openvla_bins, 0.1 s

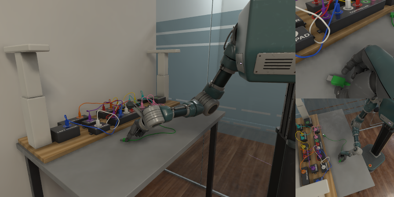R -94 185 862, -60 76 26, 10 -25 96, 15, tips 15 26 124, 15 68 126, 6 44 74, -10 40 66, -22 39 60. Base. Camera 402, -1 -97 -23

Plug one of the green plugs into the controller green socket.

128 131 128 128 128 128 40 128 128 128 128 128 128 128 128 128 128 128 128 128 128 128 128 128 128
